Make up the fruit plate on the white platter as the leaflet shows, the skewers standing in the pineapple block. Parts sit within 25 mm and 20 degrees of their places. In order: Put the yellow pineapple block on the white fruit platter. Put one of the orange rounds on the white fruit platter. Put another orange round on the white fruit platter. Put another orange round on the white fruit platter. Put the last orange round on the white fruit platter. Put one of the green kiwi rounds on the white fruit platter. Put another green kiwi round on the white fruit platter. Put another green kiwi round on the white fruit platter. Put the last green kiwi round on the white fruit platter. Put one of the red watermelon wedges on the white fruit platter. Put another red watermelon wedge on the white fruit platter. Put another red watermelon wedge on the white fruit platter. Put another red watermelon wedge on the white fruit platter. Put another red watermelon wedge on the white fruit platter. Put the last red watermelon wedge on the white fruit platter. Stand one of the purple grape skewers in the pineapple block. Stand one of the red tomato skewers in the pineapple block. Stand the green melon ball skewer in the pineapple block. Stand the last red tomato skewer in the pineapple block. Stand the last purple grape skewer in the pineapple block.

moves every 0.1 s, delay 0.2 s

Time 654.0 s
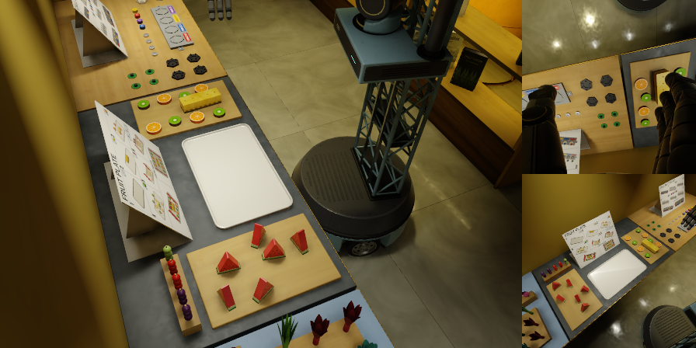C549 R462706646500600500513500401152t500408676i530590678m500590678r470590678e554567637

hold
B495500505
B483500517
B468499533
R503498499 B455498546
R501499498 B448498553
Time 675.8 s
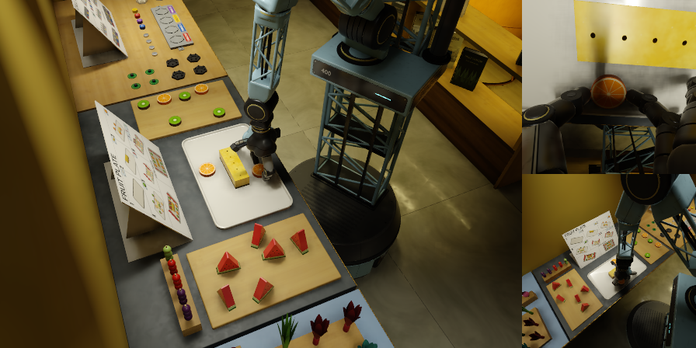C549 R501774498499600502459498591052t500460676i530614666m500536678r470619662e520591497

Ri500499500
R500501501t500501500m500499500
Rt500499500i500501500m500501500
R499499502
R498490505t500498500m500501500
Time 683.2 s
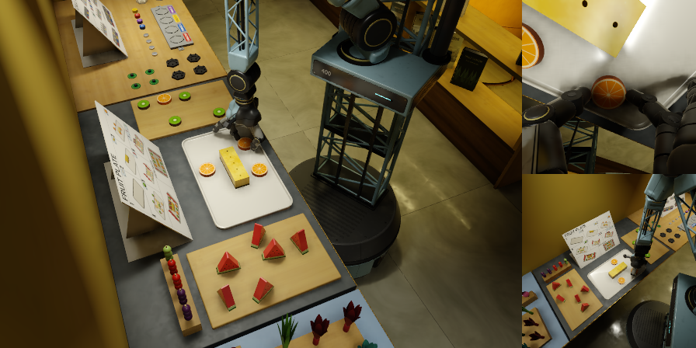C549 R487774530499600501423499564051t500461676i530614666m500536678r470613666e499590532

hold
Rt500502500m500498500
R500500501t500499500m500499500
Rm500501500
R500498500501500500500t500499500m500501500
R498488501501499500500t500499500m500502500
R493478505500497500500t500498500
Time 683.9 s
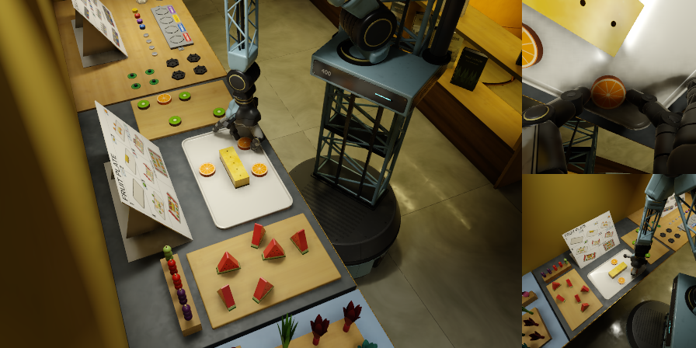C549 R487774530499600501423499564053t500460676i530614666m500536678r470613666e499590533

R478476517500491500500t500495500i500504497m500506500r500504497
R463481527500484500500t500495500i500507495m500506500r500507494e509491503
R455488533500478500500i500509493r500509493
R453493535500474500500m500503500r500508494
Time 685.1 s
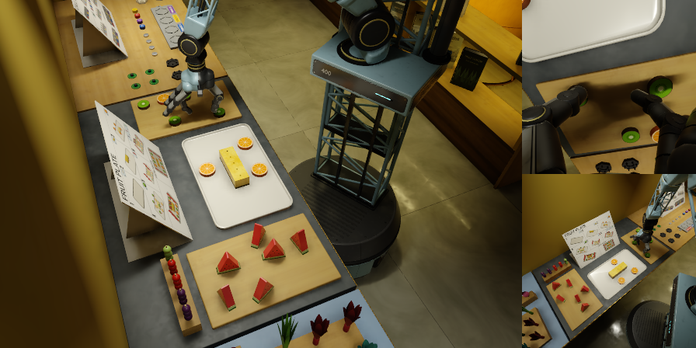C549 R445763562498600500402498482065t500455676i530624657m500543678r470622660e495589552

R456502532500473501500
R454503534500474501500r500504496
R454505534499476501500
R458507532499480501500e484526528
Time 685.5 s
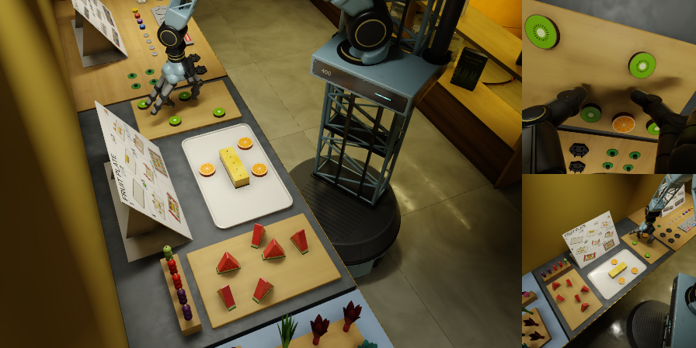C549 R427763576499600500417499444065t500455676i530625657m500543678r470622659e488596566

R469510523500487501500e486523517
R481511513500493501500
R492506506500497501500
R498502502
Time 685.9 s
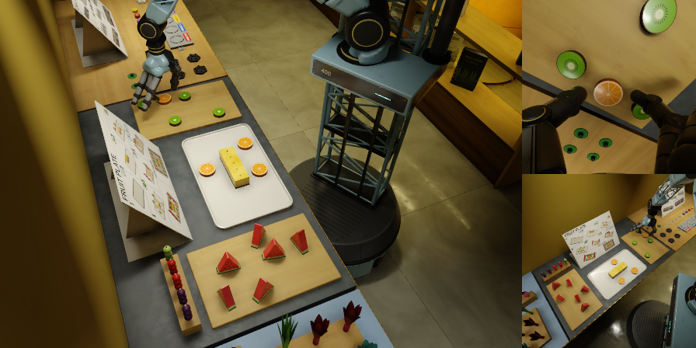C549 R409766589500600498438498421065t500455676i530625657m500543678r470622659e481607578

hold
hold
hold
hold
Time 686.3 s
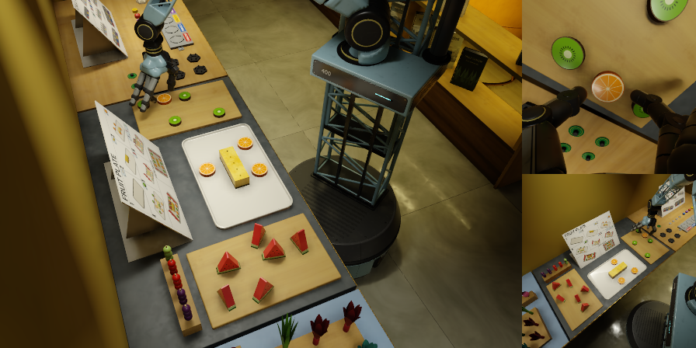C549 R407768591499600498440498420065t500455676i530625657m500543678r470622659e480610580

R501499499
hold
hold
hold
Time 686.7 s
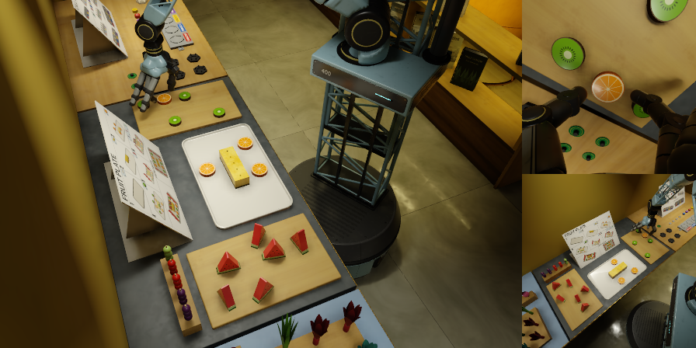C549 R407768591499600498440498420065t500455676i530625657m500543678r470622659e480609580

R500505500t500503500m500496500r500503497
R501510500t500505500m500495500
R501511500m500495500
R501508500t500505500m500495500
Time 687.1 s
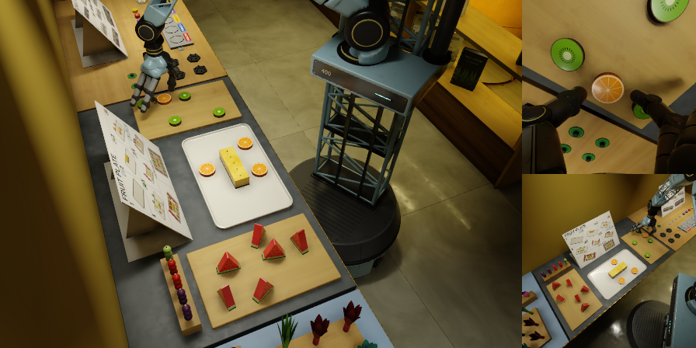C549 R407769590499600498440498420063t500455676i530625657m500542678r470622660e480610580

R501505500t500505500m500495500
R500502500t500505500m500495500
Rt500501500m500499500
R500500500t500502500i500498502m500496499r500502498
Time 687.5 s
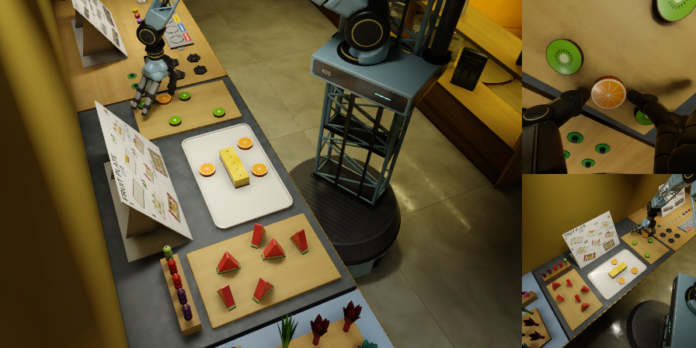C549 R407772591499600499440498420053t500460676i530625657m500537678r470621660e478612580

Ri500495505r500500499
R501497499i500493506m500495499r500499501
R501487498t500503500i500493506r500499500
R503476495500499500500i500497502r500501499
R509468483500498500500i500497502
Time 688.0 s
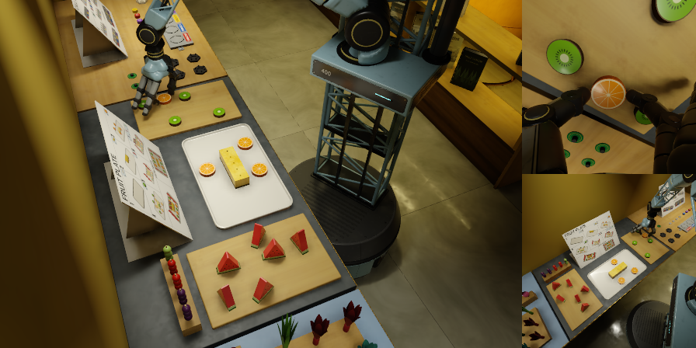C549 R407771590499600498440498420052t500460676i530619662m500536678r470618663e479612580

R516465468500497500500r500496503
R522473455500495500500i500496503
R526484449500493499500
R527495447500492499500
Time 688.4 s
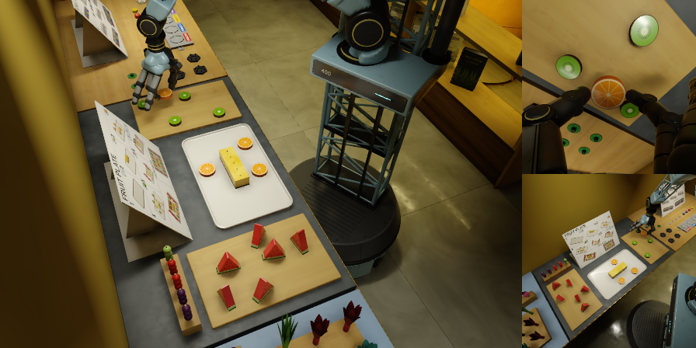C549 R412758580498600498443498418052t500461676i530616664m500536678r470617663e485601575

R527500446500492499500
R528504445500491500500
R528506445500491500500
R528507446500491499500
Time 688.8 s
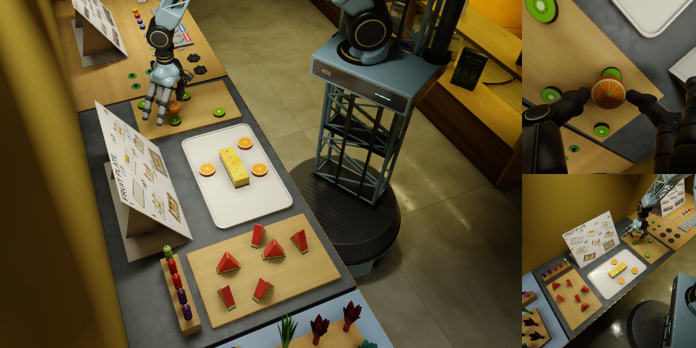C549 R424756557499600498453498412052t500461676i530613666m500536678r470614665e491593563

R528507446500490499500
R528507446500490499500
R527507446500490500500
R528507446500490500500
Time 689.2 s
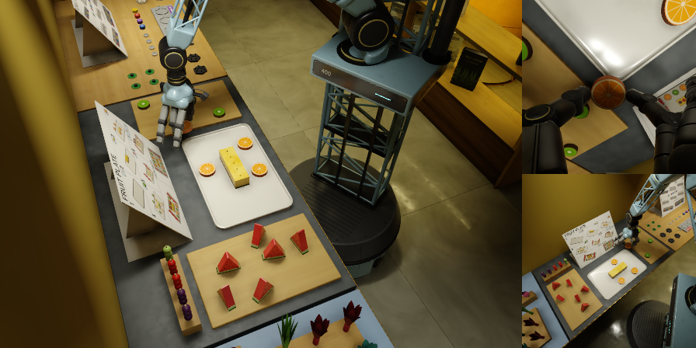C549 R436759533499600499467498406052t500461676i530613666m500536678r470614665e494591550

R528507446499490500500
R528507446499491500500
R527507446500491500500
R528507446500491499500
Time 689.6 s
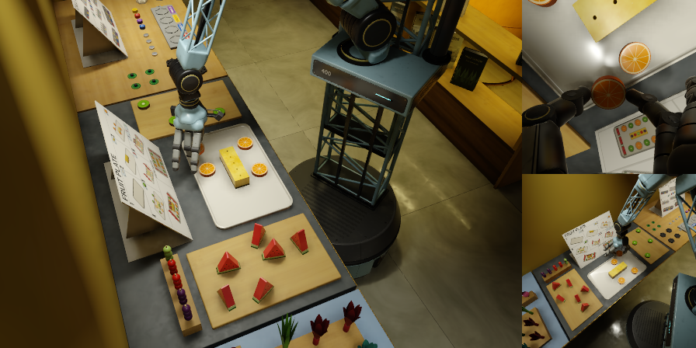C549 R448762510499600498481498402052t500461676i530613666m500536678r470614665e497591536

R528508447500491500500
R527509447499492500500
R527511447499493500500
R524513453500495500500
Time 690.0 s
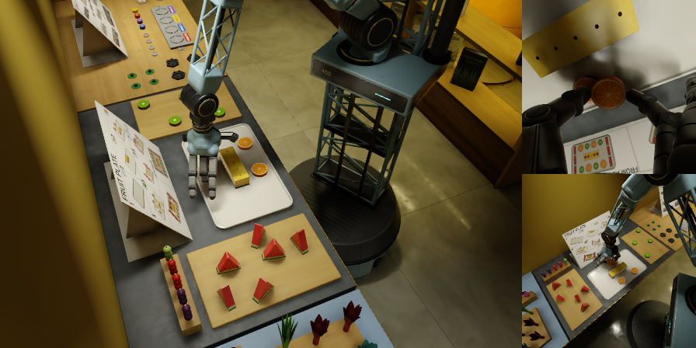C549 R460766486500600499495499400052t500461676i530613666m500536678r470614665e501593520

R520514462500496500500
R512514477499497500500
R505511489
R502507497
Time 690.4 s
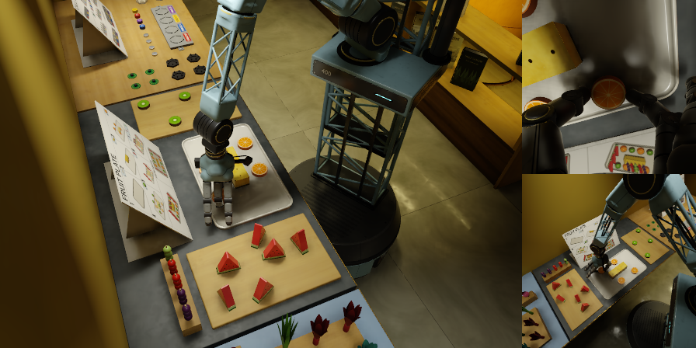C549 R470772467500600499502499400052t500461676i530613666m500536678r470614665e505598505

R501502500500500500500
hold
hold
Rt500502499m500497499r500499501
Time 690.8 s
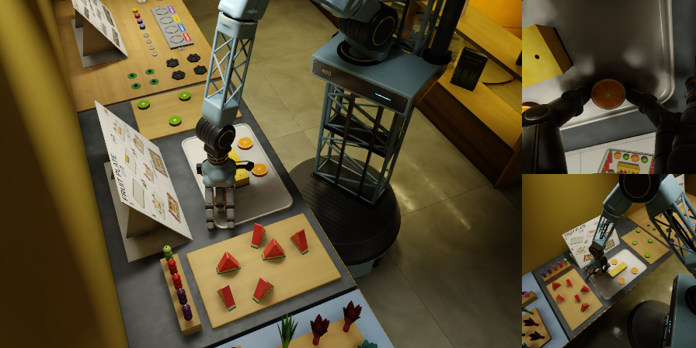C549 R470774466500600499503499400052t500461676i530613666m500536678r470614665e505600502

R500500500t500501500m500499500r500499500
Rt500499500m500501500r500500499
R500498501r500501499
R500488502t500499500m500501500
R499477506t500498500m500501500r500501500
R498470521500501500500t500496500i500503498m500504500r500503498
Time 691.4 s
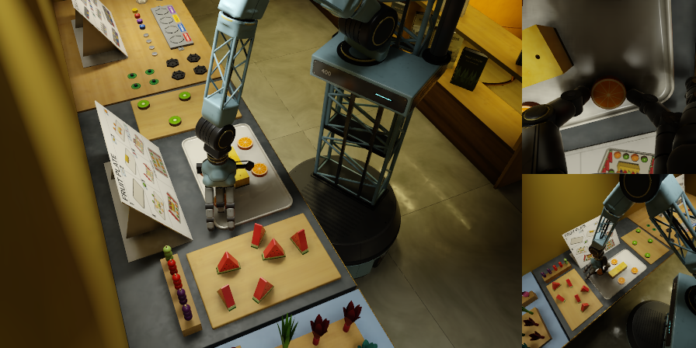C549 R470773466500600498503498400054t500460676i530613666m500537678r470614665e505600502

R496471538500502500500t500495500i500507494m500506500r500506496
R496479552500503500500t500496500i500509493m500505500r500507494e505477534
R495488558500504499500i500508493r500506495
R495495559500505499500t500499500i500506495r500504496
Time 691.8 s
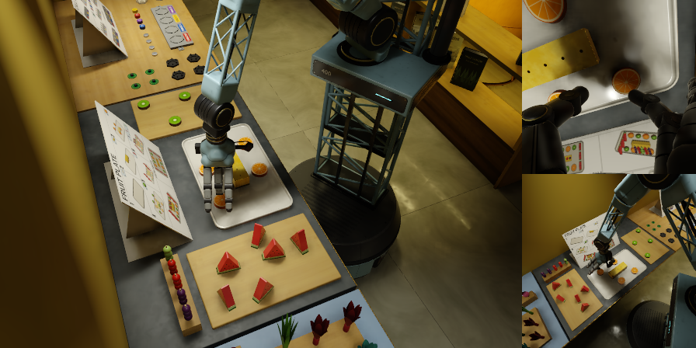C549 R469761477499600498501498400061t500457676i530617663m500541678r470619662e508590512

R494499560501505500500r500503497
R495501560501505500500r500502498
R496503560501506500500
R495504560500506500500
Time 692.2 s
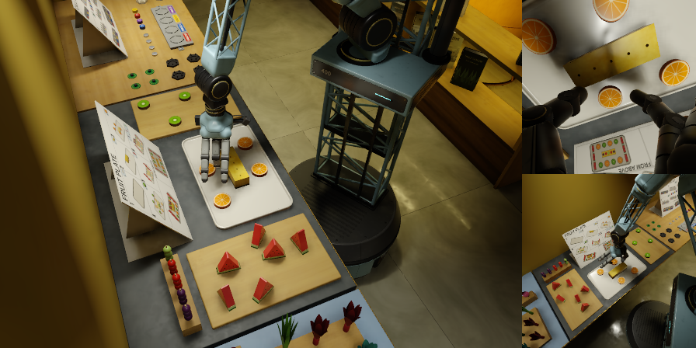C549 R467759503499600498494498400064t500455676i530624657m500543678r470623658e507584527

R495503560500505500500
R495503560500505500500
R495504560501505500500
R495505560501505499500
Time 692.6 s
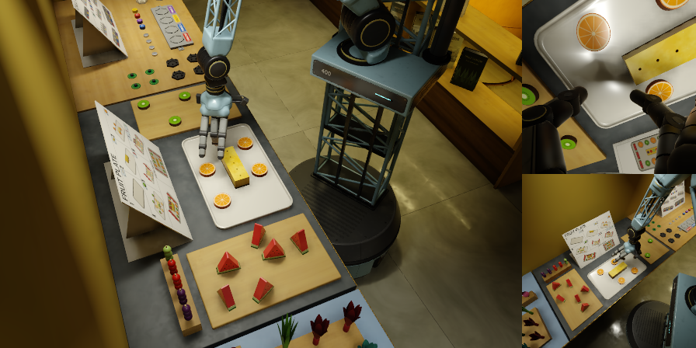C549 R465761530499600498486498401064t500455676i530624657m500543678r470624657e503583544

R495506558500505500500
R495508556500505500500
R496510551
R497511537501502500500
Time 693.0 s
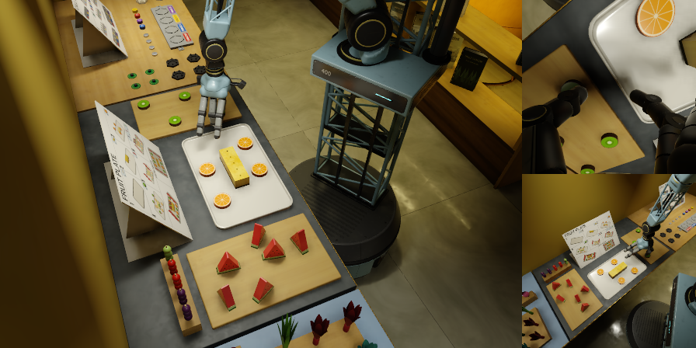C549 R463763556499600498478498402064t500455676i530624657m500543678r470624657e500584562

R498511522
R499507509
R500502503
hold
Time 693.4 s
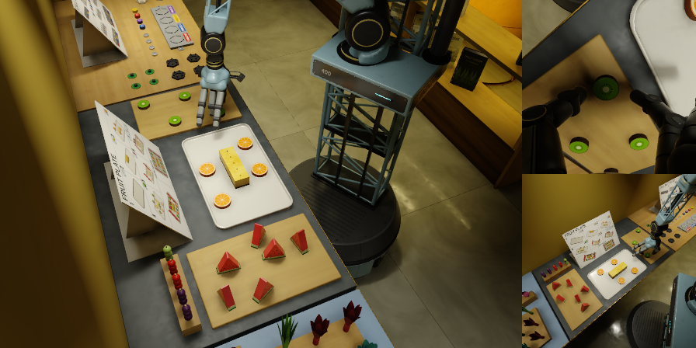C549 R462768570500600498476498403064t500455676i530624657m500543678r470624657e497588574

hold
R500506500t500502500m500498500
R500511500t500505500m500495500
R500511500
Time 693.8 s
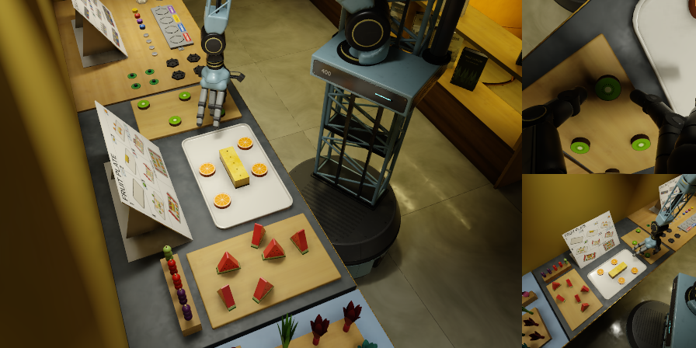C549 R462768570499600498476498403064t500455676i530624657m500543678r470624657e497588574

R500508500t500505500m500495500
Rt500505500m500495500
R500501500t500505500m500495500
Rt500505500m500495500
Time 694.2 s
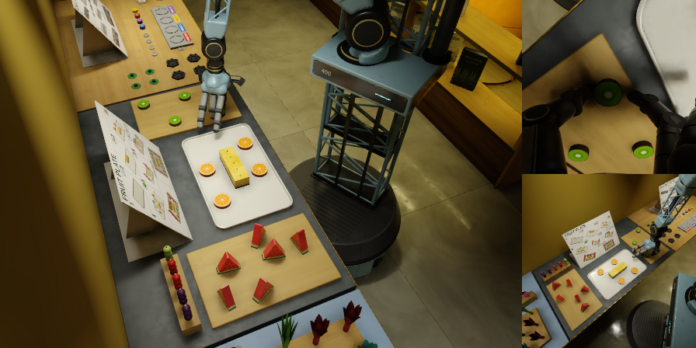C549 R462772570500600499476498403054t500460676i530624657m500538678r470624657e493592574

Rt500505500m500495500
Rt500505500m500495500
Rt500505500m500495500
R500500500t500502499m500497499
Rt500502499i500496503m500496499r500496503
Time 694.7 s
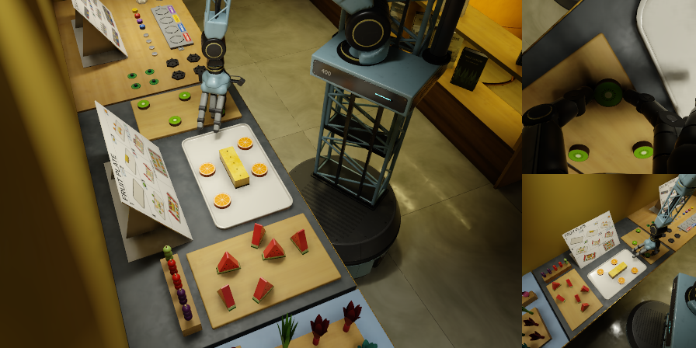C549 R462772570500600499476499403043t500465676i530624657m500531679r470624657e493592573

R500499500t500504499i500493506m500495498r500495504
R500497499m500495499r500495504
R499490496i500494505r500496503
R498483489i500495504r500496503
R495481474
R491484458
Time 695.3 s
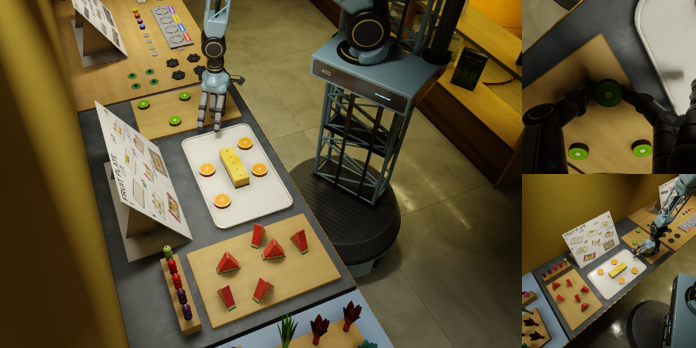C549 R462770569499600499476498403041t500466676i530617663m500531678r470619661e495590573

R489491448i500498501r500498502
R488496445
R488500445r500497503
R488502445
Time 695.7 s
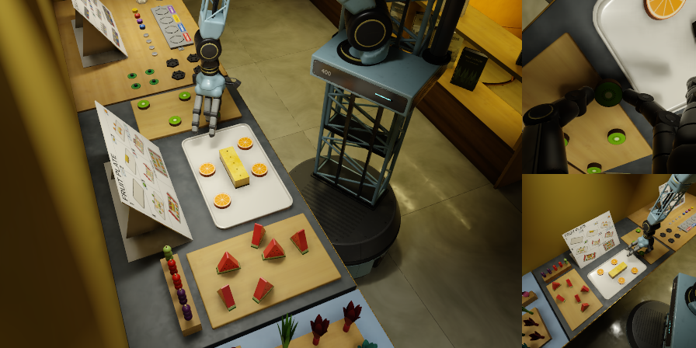C549 R458764553499600499476498403041t500466676i530614666m500531678r470616663e498586562

R489506445499499500500
R489510447e493514461
R491515456e491517464
R494519466e489519474
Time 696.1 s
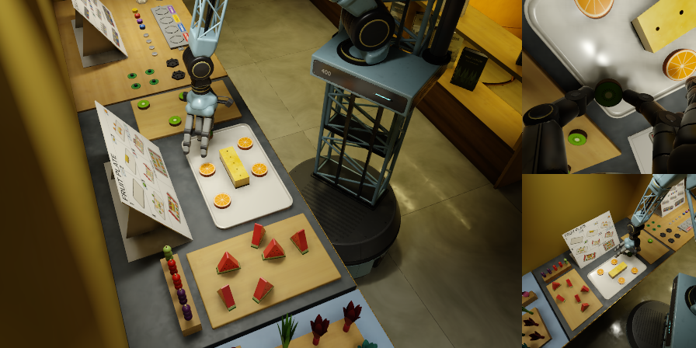C549 R453765529500600499476498403041t500466676i530613666m500531678r470614666e496589546

R496518483e490516486
R498514494e492511494
R500507499e495506499
Re499501501
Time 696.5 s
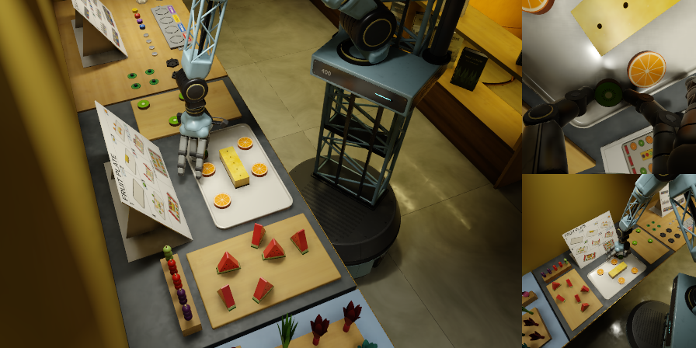C549 R450772515500600498476498403041t500466676i530613666m500531678r470613666e492597533

hold
hold
R500501500500500500500t500502500m500496499
R500500500t500501500m500499500
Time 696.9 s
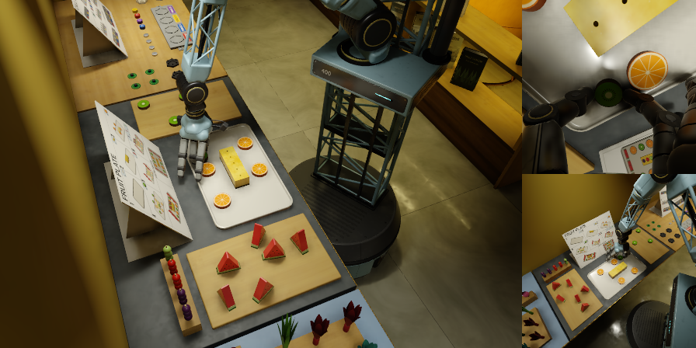C549 R450774514500600498476498403041t500466676i530613666m500531678r470613666e491598532

Rt500499500m500501500
R500498501
R500488502t500499500m500501500
R498477506t500498500m500501500
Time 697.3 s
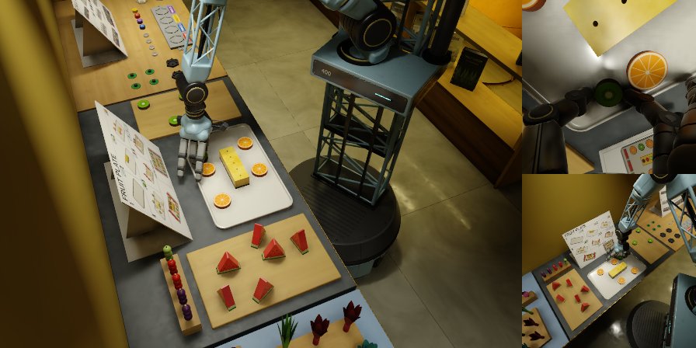C549 R450774514500600498476498403043t500466676i530613666m500532678r470613666e491598532

R491473522t500496500m500503500
R483477539t500494500i500504497m500506500r500504497
R477486551i500508494r500507494
R475493554500501500500t500497500i500509493r500509493
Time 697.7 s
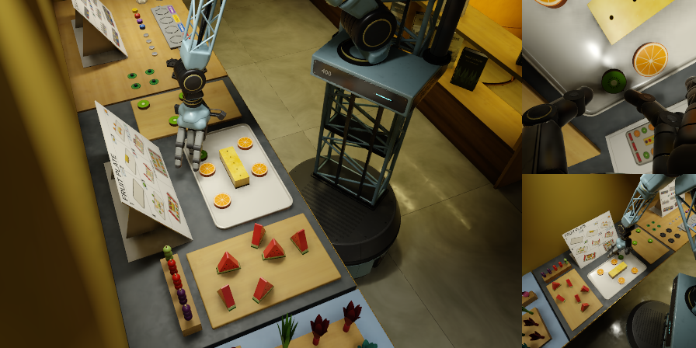C549 R447764521499600498476498403047t500463676i530613666m500534678r470613666e495592537

R472498553i500508494r500507494
R468500551500501500500i500505496r500505496
R463500548
R459500545500501500500i500501499
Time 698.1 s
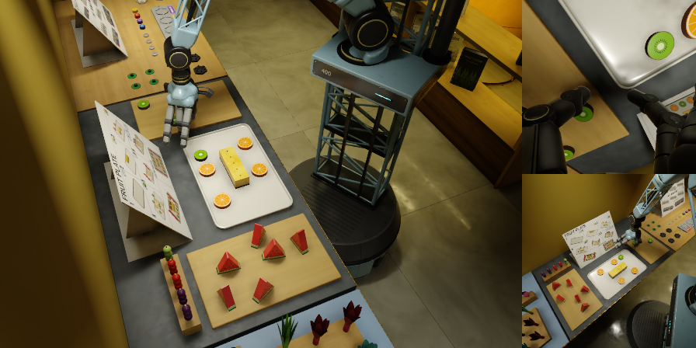C549 R436762544500600498476498403055t500460676i530623659m500538679r470622659e493592554

R455500540r500501499
R453500537501501501500
R451500534501502501500
R450501532
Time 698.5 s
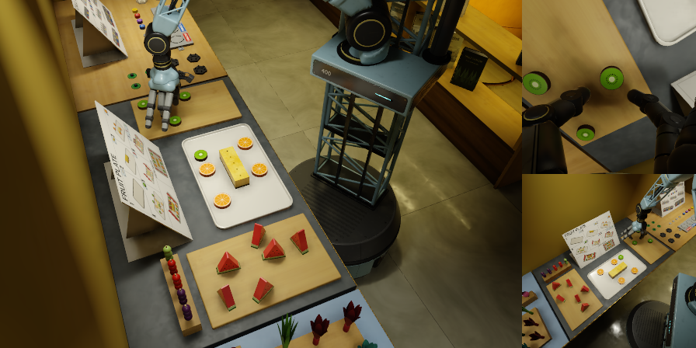C549 R417762563500600498475498403055t500460676i530624657m500538679r470624657e487598568

R451504530
R456507527
R468510519
R481511511
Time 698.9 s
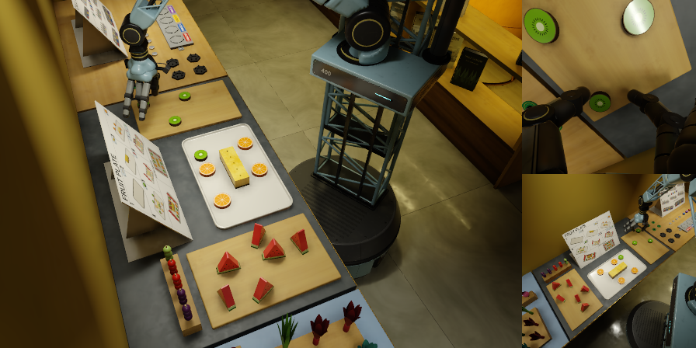C549 R396763577500600498473498404055t500460676i530624657m500538679r470625657e479610576

R492508504
hold
hold
hold
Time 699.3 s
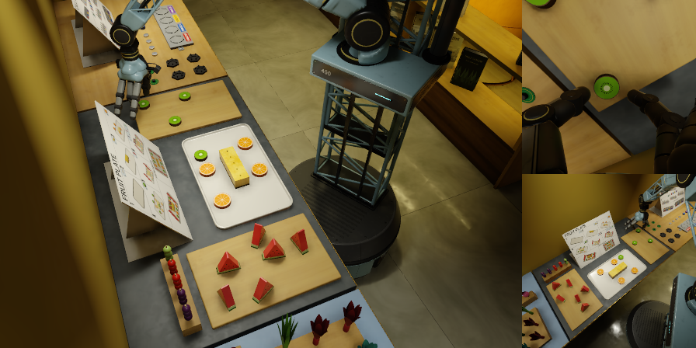C549 R389766581500600499473499404055t500460676i530624657m500538679r470625657e474619579

R500507501t500502500m500497500
R500513502t500505500m500494500
R501514502
R501510501t500505500m500494500
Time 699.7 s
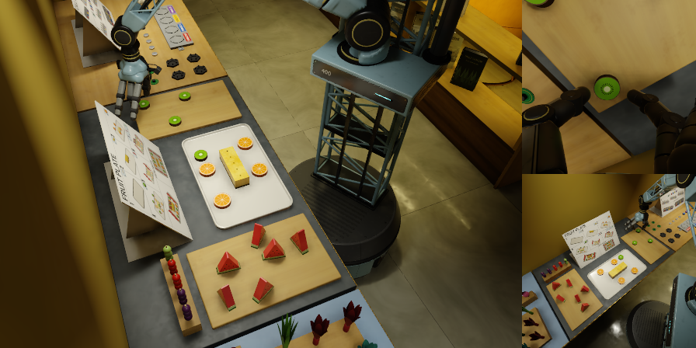C549 R389768582499600499473499404054t500460676i530624657m500537679r470625657e474620579

R501506500t500505500m500494500
Rt500505500m500494500
Rt500501500m500497499
R500500500t500502499i500496503m500496498r500496504
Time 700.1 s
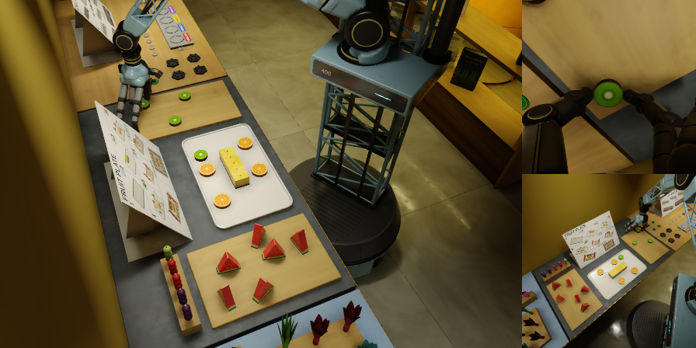C549 R389772582499600499473499404042t500466676i530624657m500531679r470625657e472623579

R500499500i500493506r500494505
R501497500i500493506r500494505
R507489498i500494505
R516483494i500495504r500495504
R534483488
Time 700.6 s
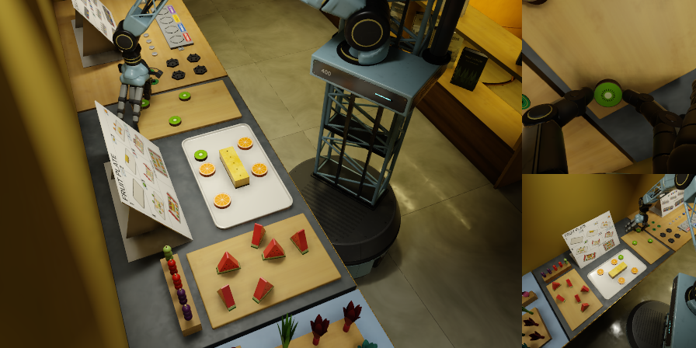C549 R389771582499600499473499404042t500465676i530618662m500530678r470619662e473622579

R550488482i500497502r500495503
R556491473
R554492465500501499500
R549493459
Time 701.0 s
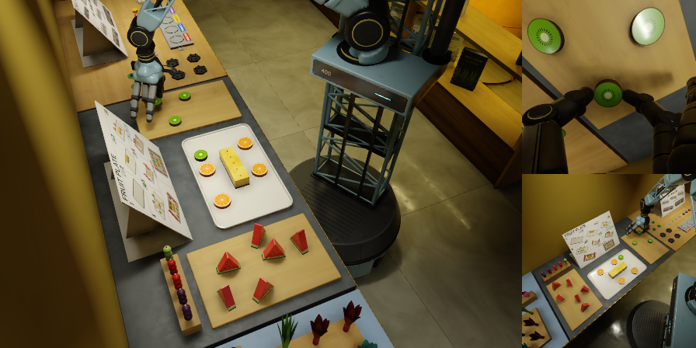C549 R406765576499600499473498404042t500465676i530614666m500530678r470614666e480609577

R545493454
R541493450
R537493447
R533493445
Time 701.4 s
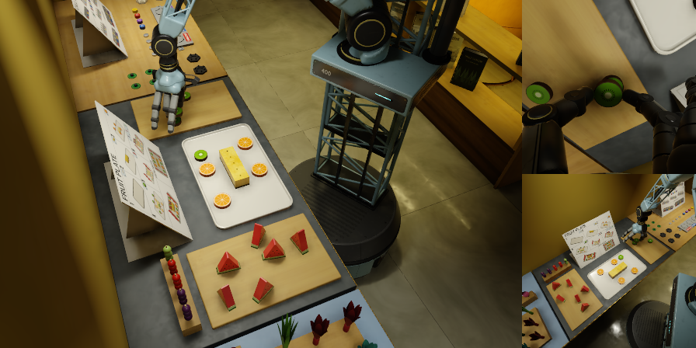C549 R426762557499600499472498404042t500465676i530613666m500530678r470613665e488596566

R531493444
R529493443
R528493442
R526493441
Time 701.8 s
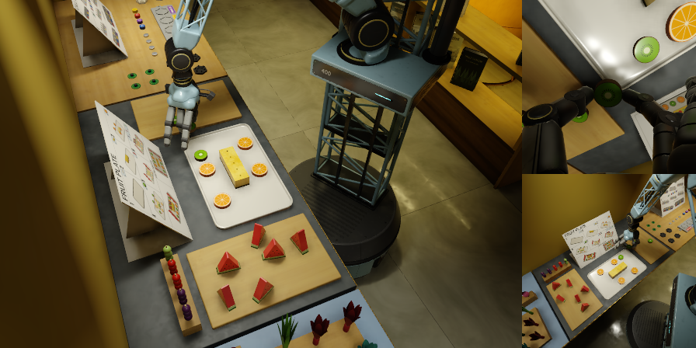C549 R441759533499600499472499404042t500465676i530613666m500530678r470613665e495590550

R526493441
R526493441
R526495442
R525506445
